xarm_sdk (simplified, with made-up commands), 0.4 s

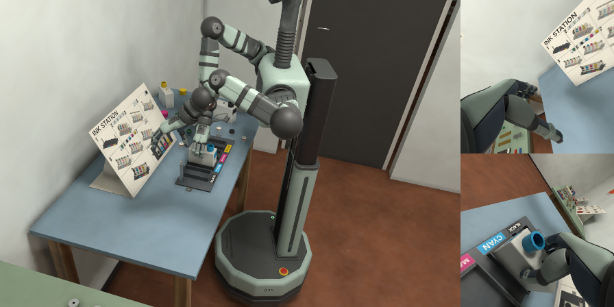R 345 69 895, 2 -3 -100, 29 96 -2, 41, tips 13 12 104, 18 66 105, 4 65 105, -10 65 102. L 452 359 1137, 0 0 -100, -100 0 0, 81, tips 13 10 103, 18 -89 104, 3 -89 105, -11 -90 102. Base. Camera 373 1383 1864, -9 -80 -59, -100 6 7
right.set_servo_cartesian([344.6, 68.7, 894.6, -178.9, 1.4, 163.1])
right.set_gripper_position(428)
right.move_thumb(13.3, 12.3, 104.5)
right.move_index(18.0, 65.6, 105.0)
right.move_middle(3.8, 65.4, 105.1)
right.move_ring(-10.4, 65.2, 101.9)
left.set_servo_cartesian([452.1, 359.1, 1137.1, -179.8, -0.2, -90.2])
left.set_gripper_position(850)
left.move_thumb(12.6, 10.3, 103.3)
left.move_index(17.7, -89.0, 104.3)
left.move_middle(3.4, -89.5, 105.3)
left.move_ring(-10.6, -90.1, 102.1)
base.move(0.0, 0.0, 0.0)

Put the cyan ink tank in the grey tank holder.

right.set_servo_cartesian([344.8, 67.8, 895.0, -178.8, 1.4, 163.0])
right.set_gripper_position(501)
right.move_thumb(13.3, 8.0, 104.6)
right.move_index(18.0, 70.3, 105.1)
right.move_middle(3.7, 69.8, 105.2)
right.move_ring(-10.4, 69.3, 102.0)
left.set_servo_cartesian([452.1, 359.4, 1137.0, -179.8, -0.1, -90.2])
base.move(0.1, 0.0, 0.0)
